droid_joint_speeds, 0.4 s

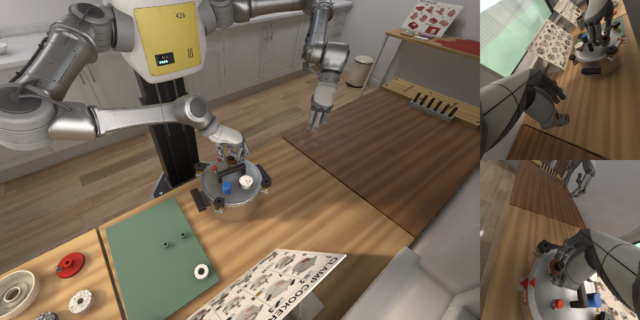R joints 69 52 -90 129 37 -47 54, 516 -24 169, 0 0 -100, 56 83 0, 33, tips 15 26 134, 26 75 135, 7 74 135, -11 46 60. L joints 72 80 -82 118 90 -35 -2, 603 271 232, 0 0 -100, -57 82 0, 32, tips 15 -27 135, 26 -74 136, 7 -75 136, -11 -43 71. Torso joints 800. Base. Camera 956 -342 703, -55 44 -71, 61 79 2

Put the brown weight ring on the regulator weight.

[0.01, 0.00, 0.00, 0.00, 0.01, 0.00, 0.00, 0.66, 0.000, -0.025, 0.005, 0.003, 0.015, 0.003, 0.000, 0.015, 0.003, 0.000, 0.000, 0.000, 0.00, 0.00, 0.00, 0.00, 0.00, 0.00, 0.00, 0.70, 0.000, 0.000, 0.000, 0.000, 0.000, 0.000, 0.000, 0.000, 0.000, 0.000, 0.000, 0.000, 0.000, 0.000, 0.000, 0.000]
